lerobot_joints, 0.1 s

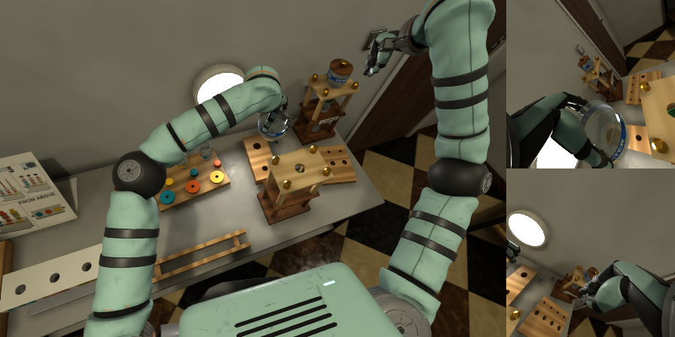R joints 105 62 -41 69 120 -134 79, 553 -300 617, 0 0 -100, 100 -8 0, 0, tips 12 36 102, 20 40 105, 4 41 105. L joints 112 24 -70 63 109 -83 55, 561 -100 451, 0 1 -100, -82 57 1, 81, tips 6 7 103, 19 -89 104, 2 -86 103. Torso joints 288. Base. Camera 120 49 965, 48 -12 -87, -11 -99 7
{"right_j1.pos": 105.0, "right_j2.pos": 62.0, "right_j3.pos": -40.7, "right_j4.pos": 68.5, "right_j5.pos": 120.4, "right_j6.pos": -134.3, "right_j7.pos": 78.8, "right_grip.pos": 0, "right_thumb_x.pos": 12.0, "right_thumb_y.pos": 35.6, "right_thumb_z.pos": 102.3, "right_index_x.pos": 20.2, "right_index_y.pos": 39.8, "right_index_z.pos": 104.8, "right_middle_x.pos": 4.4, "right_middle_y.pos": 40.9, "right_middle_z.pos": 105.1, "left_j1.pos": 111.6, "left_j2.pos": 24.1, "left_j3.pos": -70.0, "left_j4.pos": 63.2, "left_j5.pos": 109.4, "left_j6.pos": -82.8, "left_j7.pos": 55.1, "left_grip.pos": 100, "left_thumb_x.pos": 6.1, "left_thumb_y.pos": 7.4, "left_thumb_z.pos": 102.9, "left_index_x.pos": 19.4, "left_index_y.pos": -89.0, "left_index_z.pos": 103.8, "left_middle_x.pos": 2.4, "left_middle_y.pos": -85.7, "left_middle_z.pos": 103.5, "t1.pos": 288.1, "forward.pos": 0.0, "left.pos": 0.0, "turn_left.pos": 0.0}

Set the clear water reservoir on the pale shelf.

{"right_j1.pos": 105.0, "right_j2.pos": 62.0, "right_j3.pos": -40.7, "right_j4.pos": 68.5, "right_j5.pos": 120.3, "right_j6.pos": -134.3, "right_j7.pos": 78.8, "right_grip.pos": 0, "right_thumb_x.pos": 11.3, "right_thumb_y.pos": 36.0, "right_thumb_z.pos": 102.1, "right_index_x.pos": 20.2, "right_index_y.pos": 39.4, "right_index_z.pos": 105.2, "right_middle_x.pos": 4.4, "right_middle_y.pos": 40.2, "right_middle_z.pos": 104.8, "left_j1.pos": 113.8, "left_j2.pos": 21.6, "left_j3.pos": -69.0, "left_j4.pos": 65.8, "left_j5.pos": 110.2, "left_j6.pos": -83.1, "left_j7.pos": 57.5, "left_grip.pos": 83, "left_thumb_x.pos": 5.5, "left_thumb_y.pos": -4.2, "left_thumb_z.pos": 104.4, "left_index_x.pos": 18.9, "left_index_y.pos": -80.0, "left_index_z.pos": 106.3, "left_middle_x.pos": 2.5, "left_middle_y.pos": -74.8, "left_middle_z.pos": 103.6, "t1.pos": 288.1, "forward.pos": 0.0, "left.pos": 0.2, "turn_left.pos": 0.0}
